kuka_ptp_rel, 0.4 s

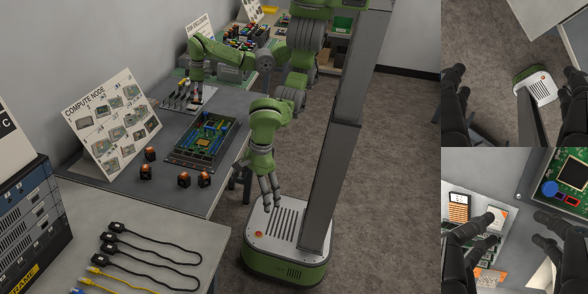R joints -20 18 29 63 131 138 35, 554 -13 99, 1 6 -100, -39 92 6, 51, tips 18 -34 147, 18 33 147, -18 33 146, -18 -33 147. L joints 85 -17 82 50 67 -156 126, 115 607 179, 0 0 -100, 81 -58 0, 126, tips 18 74 147, 18 -74 147, -18 -74 147, -18 74 147. Torso joints 743. Base. Camera -8 1360 863, 24 -78 -58, -94 -33 4

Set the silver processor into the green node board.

R: PTP_REL {A1 2.25, A2 8.03, A3 -9.67, A4 -4.18, A5 2.40, A6 -7.55, A7 23.85}
R: GRIP(51.6)
L: PTP_REL {A1 0.06, A2 -0.01, A3 0.01, A4 0.00, A5 0.04, A6 -0.02, A7 -0.04}
